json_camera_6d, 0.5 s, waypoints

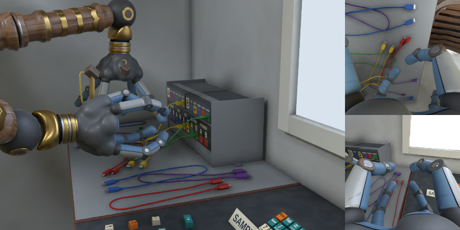R -38 15 799, 85 -6 52, 34 82 -46, 55, tips 0 -37 178, 37 0 179, 0 37 178, -37 0 179. L -156 4 1033, -7 97 22, -47 17 -87, 22, tips 0 21 163, 146 0 157, 0 -21 163, -146 0 158. Base. Camera 1209, -3 -97 -23
{"right": {"position": [-0.038, 0.015, 0.799], "rotation": [0.396, -0.567, -0.722, 0.336, 0.821, -0.461], "gripper": 0.055, "thumb": [0.000, -0.037, 0.178], "index": [0.037, 0.000, 0.179], "middle": [0.000, 0.037, 0.178], "ring": [-0.037, 0.000, 0.179]}, "left": {"position": [-0.156, 0.004, 1.033], "rotation": [0.880, 0.162, -0.447, -0.471, 0.169, -0.866], "gripper": 0.022, "thumb": [0.000, 0.021, 0.163], "index": [0.146, 0.000, 0.157], "middle": [0.000, -0.021, 0.163], "ring": [-0.146, 0.000, 0.158]}, "base": [0.000, 0.000, 0.000]}

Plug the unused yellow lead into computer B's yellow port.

{"right": {"position": [-0.038, 0.015, 0.799], "rotation": [0.396, -0.567, -0.723, 0.336, 0.822, -0.461], "gripper": 0.055, "thumb": [0.000, -0.037, 0.179], "index": [0.037, 0.000, 0.179], "middle": [0.000, 0.037, 0.178], "ring": [-0.037, 0.000, 0.178]}, "left": {"position": [-0.195, 0.010, 1.004], "rotation": [0.980, 0.067, 0.186, 0.170, 0.191, -0.967], "gripper": 0.022, "thumb": [0.000, 0.021, 0.163], "index": [0.146, 0.000, 0.157], "middle": [0.000, -0.020, 0.163], "ring": [-0.146, 0.000, 0.158]}, "base": [0.000, 0.000, 0.000]}
